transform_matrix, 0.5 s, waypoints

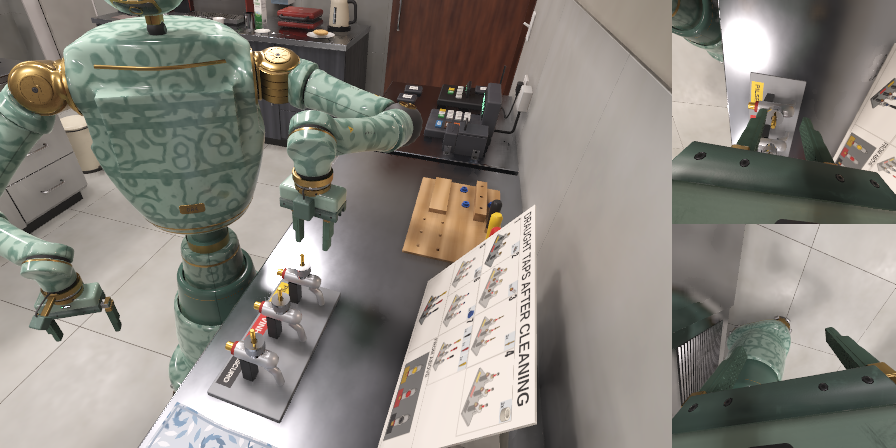R 327 -250 822, 0 0 -100, 0 -100 0, 110. L 421 249 1076, 0 -1 -100, 61 79 -1, 47. Base. Camera 987 142 1561, -76 20 -61, 24 97 2
right matrix: 1.000 -0.001 -0.002 0.327 -0.001 -1.000 0.000 -0.250 -0.002 0.000 -1.000 0.822; gripper: 0.110
left matrix: -0.789 0.614 -0.004 0.421 0.614 0.789 -0.006 0.249 -0.001 -0.007 -1.000 1.076; gripper: 0.047
base: 0.000 0.000 0.000

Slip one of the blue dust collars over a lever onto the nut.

right matrix: 1.000 -0.001 -0.001 0.327 -0.001 -1.000 0.000 -0.250 -0.001 0.000 -1.000 0.822
left matrix: -0.909 -0.418 -0.009 0.411 -0.418 0.909 -0.007 0.272 0.011 -0.003 -1.000 1.076
